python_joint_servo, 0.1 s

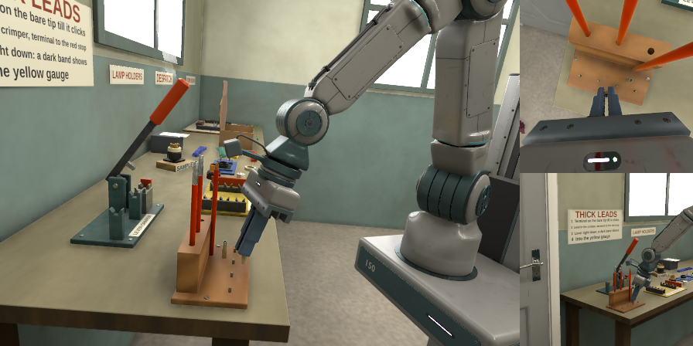R joints -21 13 -20 126 12 22 -11, 514 20 54, 34 1 -94, 4 -100 0, 5. Torso joints 386. Base. Camera 668 482 312, -33 -91 -26, -94 32 10
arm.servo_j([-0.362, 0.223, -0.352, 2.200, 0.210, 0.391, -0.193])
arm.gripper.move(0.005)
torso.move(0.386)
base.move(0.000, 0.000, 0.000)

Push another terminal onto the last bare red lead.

arm.servo_j([-0.387, 0.157, -0.386, 2.126, 0.149, 0.532, -0.134])
arm.gripper.move(0.000)
base.move(0.000, 0.000, -0.001)
